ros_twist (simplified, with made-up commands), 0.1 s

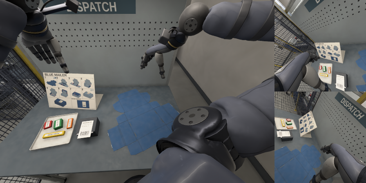R 335 -383 456, 0 0 -100, 100 0 0, 96, tips 15 -12 123, 21 106 124, 4 106 125, -13 107 122, -28 104 102. L 553 -96 514, 0 0 -100, -100 0 0, 96, tips 15 12 123, 21 -106 124, 4 -106 125, -13 -107 122, -28 -104 102. Base. Head -45 43. Camera 109 -60 691, 52 -52 -68, -71 -70 0

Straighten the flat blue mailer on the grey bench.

right_twist: {linear: {x: 0.000, y: 0.000, z: 0.000}, angular: {x: 0.00, y: 0.00, z: 0.00}}
right_gripper: {position: 0.096}
right_thumb: {thumb_x: 0.000, thumb_y: 0.000, thumb_z: 0.000}
right_index: {index_x: 0.000, index_y: 0.000, index_z: 0.000}
right_middle: {middle_x: 0.000, middle_y: 0.000, middle_z: 0.000}
right_ring: {ring_x: 0.000, ring_y: 0.000, ring_z: 0.000}
right_little: {little_x: 0.000, little_y: 0.000, little_z: 0.000}
left_twist: {linear: {x: 0.000, y: 0.000, z: 0.000}, angular: {x: 0.00, y: 0.00, z: 0.00}}
left_gripper: {position: 0.096}
left_thumb: {thumb_x: 0.000, thumb_y: 0.000, thumb_z: 0.000}
left_index: {index_x: 0.000, index_y: 0.000, index_z: 0.000}
left_middle: {middle_x: 0.000, middle_y: 0.000, middle_z: 0.000}
left_ring: {ring_x: 0.000, ring_y: 0.000, ring_z: 0.000}
left_little: {little_x: 0.000, little_y: 0.000, little_z: 0.000}
cmd_vel: {linear: {x: 0.000, y: 0.000}, angular: {z: -0.63}}
head: {pan: 0.00, tilt: 0.00}
